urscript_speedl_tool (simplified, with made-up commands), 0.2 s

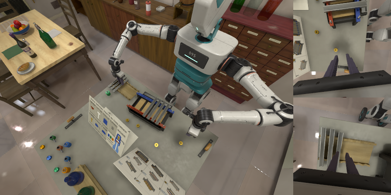R -281 911 704, 1 100 0, 76 -1 -66, 27. L 238 794 207, -1 100 0, 55 0 84, 33. Base. Camera 986, -4 86 51, 100 5 0

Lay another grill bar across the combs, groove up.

right: speedl(in_tool([0.009, -0.070, 0.081, 0.00, 0.01, 0.02]), a=5)
right: rq_move(201)
left: speedl(in_tool([0.000, 0.000, 0.000, 0.00, 0.00, 0.00]), a=5)
left: rq_move(189)
set_base([0.000, 0.000, 0.00])
